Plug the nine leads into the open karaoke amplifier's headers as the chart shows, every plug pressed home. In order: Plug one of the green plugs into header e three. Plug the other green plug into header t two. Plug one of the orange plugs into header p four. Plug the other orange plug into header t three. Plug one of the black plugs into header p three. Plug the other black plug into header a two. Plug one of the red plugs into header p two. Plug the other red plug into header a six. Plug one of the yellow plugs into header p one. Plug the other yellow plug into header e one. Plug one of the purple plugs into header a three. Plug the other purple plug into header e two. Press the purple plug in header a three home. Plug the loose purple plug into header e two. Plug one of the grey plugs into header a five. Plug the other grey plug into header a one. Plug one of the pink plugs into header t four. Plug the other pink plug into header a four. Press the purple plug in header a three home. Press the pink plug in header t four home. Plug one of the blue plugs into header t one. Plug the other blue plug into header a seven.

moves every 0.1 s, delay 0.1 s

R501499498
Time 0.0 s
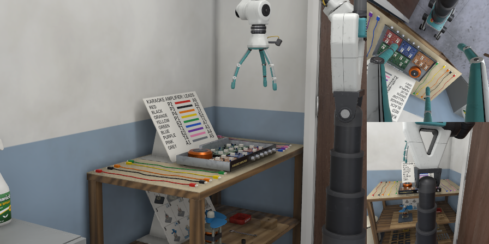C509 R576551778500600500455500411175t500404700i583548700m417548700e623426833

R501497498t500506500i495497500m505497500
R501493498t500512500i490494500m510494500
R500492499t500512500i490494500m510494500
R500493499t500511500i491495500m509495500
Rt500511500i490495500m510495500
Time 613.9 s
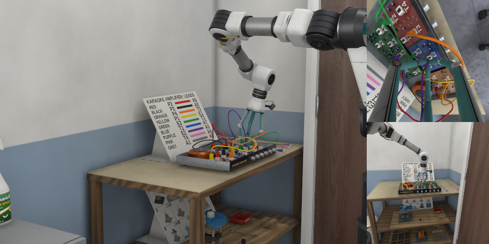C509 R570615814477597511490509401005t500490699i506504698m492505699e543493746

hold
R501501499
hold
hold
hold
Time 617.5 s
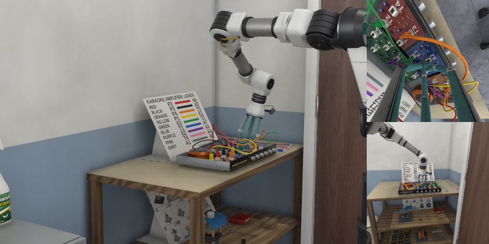C509 R570619814478597512486509401010t500505697i485502694m499487697e544494747

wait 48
R500493499500500499500t500491503i516504506m495509503
R500487499499500498500t500486503i521506506m490511503
R500477499499500497500t500480503i526509506m486514503
R499470500498500496500t500481502i524508505m487515502
R497462502496501493500i514501501m497513500
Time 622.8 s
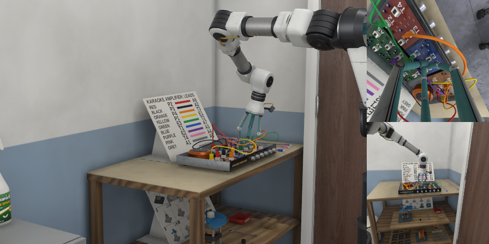C509 R570616814480597511486509401006t500492699i501508699m488496700e543492746

R495458504494502491500i506498500
R491463507494502490500
R489472509495503490500
R489482508496503491500e497506497
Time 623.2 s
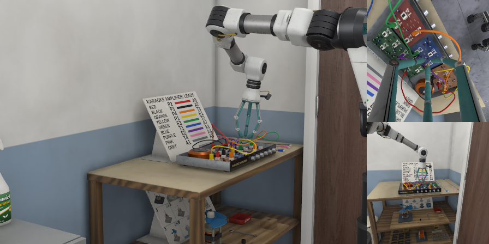C509 R569604815488599506485505401022t500483700i515509700m485509700e539489741

R492489506497502494500e496514496
Re497517498
hold
hold
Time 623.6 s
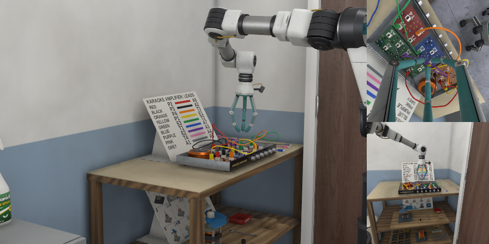C509 R566600817496600503483502401022t500483700i515509700m485509700e538492738

hold
hold
hold
R501499499501493500500t500499500i501500500m499500500
R500499499502485500500
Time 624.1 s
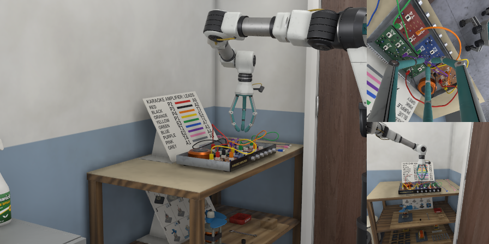C509 R566600817496600502483502401022t500483700i515509700m485509700e537493738

R499500499503475499500
R498500500504468499500
R498500500505462498500
R498500500506458498500
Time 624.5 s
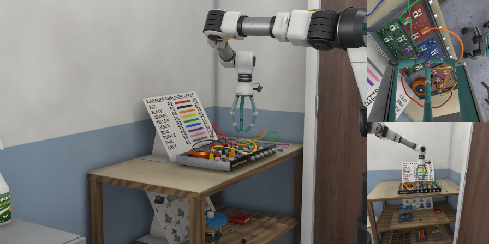C509 R566600818496600504505504400023t500482700i516509700m484509700e537492737

R497501500507456497500
R497502499507455497500
R497503500507455496500
R497503500507455495500
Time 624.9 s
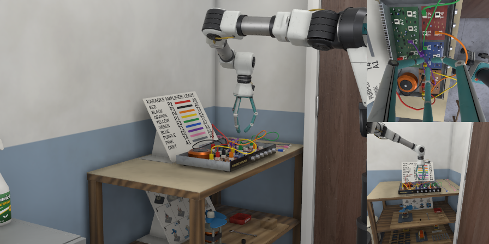C509 R564601818496599509551510415023t500482700i516509700m484509700e536492735

R497504499508455494500
R497506499508455494500
R496508498509455493500
R496509498509455492500
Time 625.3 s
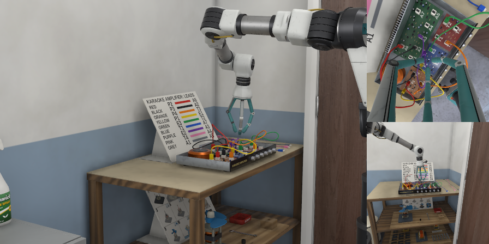C509 R563602819496599516586511451023t500482700i516509700m484509700e534491733

R496511498510456491500
R495513497510457491500
R496517497509461491500
R496519496508467492500
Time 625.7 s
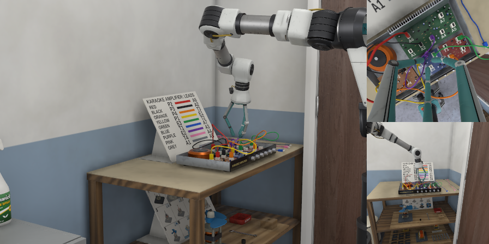C509 R561606819495597524600505499024t500482700i516509700m484509700e533490731

R498520495506476494500
R499519494505484495500
R500513496503491497500
hold
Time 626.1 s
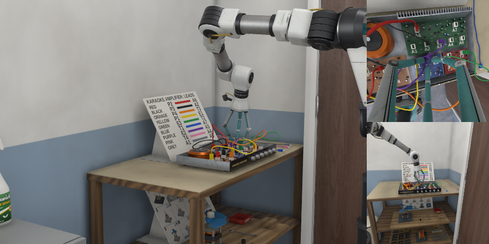C509 R560613819495595529595496530024t500482700i516509700m484509700e533490731

hold
hold
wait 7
R502503500501505503500t500503499i496498499m504498499
R502507502502511505500t500506498i493496497m507496497
